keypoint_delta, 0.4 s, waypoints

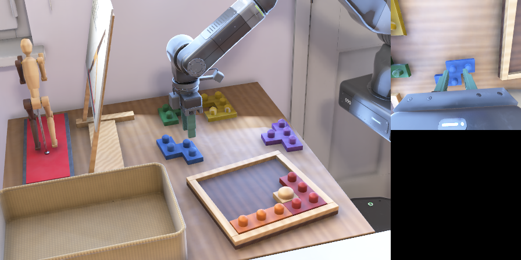R -53 791 1329, 1 100 0, 33 0 -94, 34. Camera 863, -2 51 86, 100 5 0

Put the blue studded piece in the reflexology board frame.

R491512507496501499501501501
